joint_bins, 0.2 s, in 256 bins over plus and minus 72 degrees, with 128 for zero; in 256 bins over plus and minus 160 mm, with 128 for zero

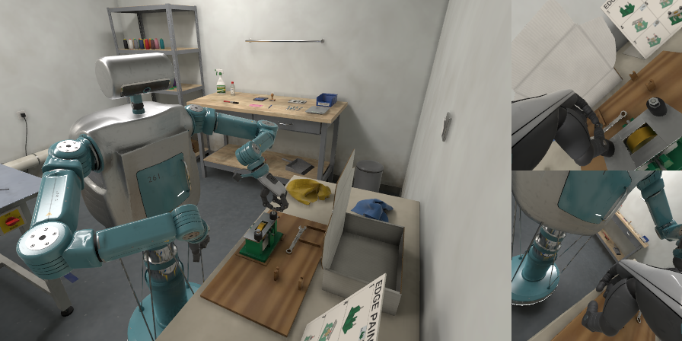R joints 75 40 -78 101 108 -74 -65, 393 -105 118, 0 0 -100, -50 87 0, 12, tips 18 28 106, 18 66 108, 6 43 74. L joints 75 45 -77 122 40 -91 82, 481 175 145, 1 0 -100, -99 -16 -1, 2, tips 17 -34 106, 18 -58 108, 7 -45 63. Torso joints 345. Base. Camera 906 -539 721, -52 73 -45, 82 57 -2

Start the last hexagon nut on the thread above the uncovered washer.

128 128 128 128 128 128 128 31 128 128 128 128 128 128 128 128 128 127 134 128 133 128 129 129 1 128 128 128 128 128 128 128 128 128 128 128 128 128
